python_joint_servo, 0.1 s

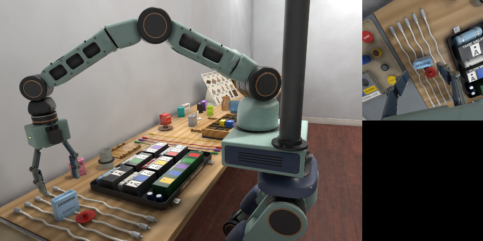R joints -40 54 -2 64 1 62 49, 527 399 886, 0 -1 -100, -18 -98 0, 88. Torso joints 344. Base. Camera -122 798 1235, 46 -84 -28, -88 -46 -7
arm.servo_j([-0.695, 0.948, -0.032, 1.113, 0.023, 1.082, 0.851])
arm.gripper.move(0.088)
torso.move(0.344)
base.move(0.000, 0.000, 0.000)

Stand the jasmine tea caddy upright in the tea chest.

arm.servo_j([-0.693, 0.943, -0.031, 1.121, 0.023, 1.073, 0.849])
